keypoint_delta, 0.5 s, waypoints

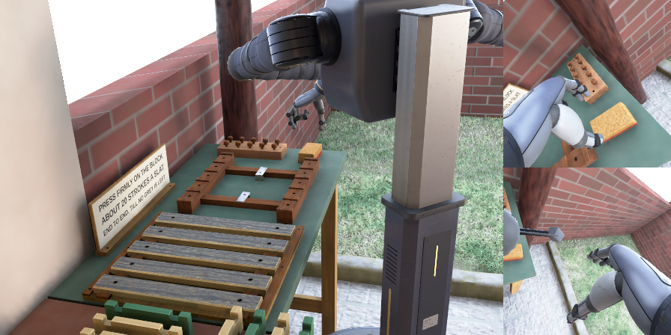R 371 406 1721, 0 100 0, -42 0 91, 96, tips 15 -12 123, 21 106 124, 4 106 125, -13 107 122, -28 104 102. L 149 586 1692, 0 100 0, 91 0 -42, 72, tips 15 -3 124, 24 -90 126, 6 -90 125, -10 -40 66, -21 -39 60. Base. Camera 691, -2 39 92, 100 5 0

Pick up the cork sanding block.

R500500500 L507579499499499507504499497t500500500i499500500m500500500r500500500l500500500
